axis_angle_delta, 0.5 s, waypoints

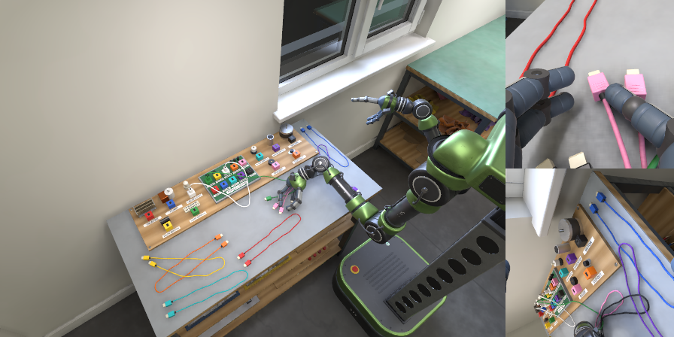R 562 -70 1024, 69 37 -62, -44 -46 -77, 126, tips 0 -75 145, 12 74 146, -12 74 146. L 454 436 824, -39 82 -42, 92 32 -24, 24, tips 0 21 145, 12 -20 146, -12 -20 146. Base. Camera -53 923 1995, 51 -33 -79, -56 -83 -2

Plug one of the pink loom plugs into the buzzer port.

right position: 0.0 0.0 0.0; thumb: 0.0 0.0 0.0; index: 0.0 0.0 0.0; middle: 0.0 -0.1 0.0
left position: 0.5 1.2 -0.2; rotation: -0.58 -0.29 0.76 0.2; gripper: 2.4; thumb: 0.0 0.0 0.0; index: 0.0 0.0 0.0; middle: 0.0 0.0 0.0
base: 0.0 0.0 0.0
